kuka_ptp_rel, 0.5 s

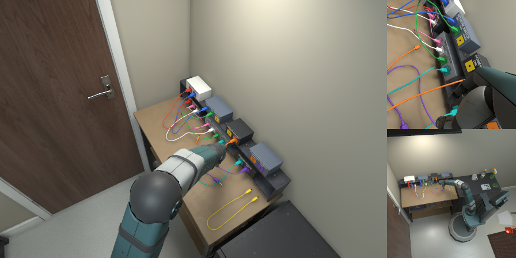R joints 61 30 104 8 -15, 353 -524 154, -12 -11 -99, 65 -76 1, 15, tips 15 25 124, 15 68 125, 6 43 74. Torso joints 619. Base. Camera -18 -142 977, 54 -35 -76, -52 -86 3

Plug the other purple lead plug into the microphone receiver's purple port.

PTP_REL {A1 2.08, A2 4.17, A3 3.50, A4 -6.84, A5 15.87}
GRIP(15.6)
